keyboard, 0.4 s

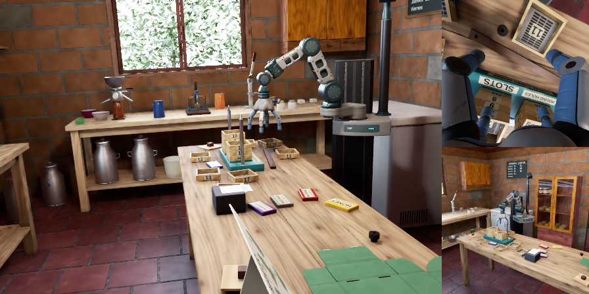R 217 396 2146, -1 100 0, -29 0 -96, 145, tips 0 -81 158, 82 0 158, 0 82 158, -82 0 158. Base. Camera 567, -1 22 97, 100 5 0

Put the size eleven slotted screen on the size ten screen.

> d75 f58 s6 e1
